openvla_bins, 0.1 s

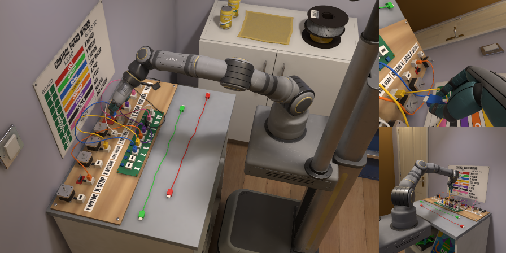R -259 -53 1306, -47 56 68, -42 54 -73, 5, tips 13 27 104, 14 51 106, 6 37 53. Base. Camera 1960, 0 -68 -74

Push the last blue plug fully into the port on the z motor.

125 136 142 137 119 129 0 128 128 128 128 128 128 128 128 128 128 128 128
